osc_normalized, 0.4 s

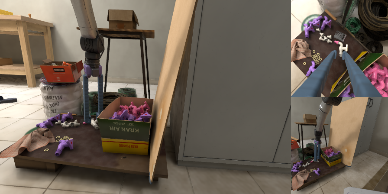R 740 -571 173, 15 -3 -99, -16 -99 0, 34. Camera -67 -225 560, 71 -65 -29, -67 -74 4

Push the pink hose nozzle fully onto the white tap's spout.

[0.257, 0.177, -0.007, -0.066, -0.036, -0.092, 1.00]
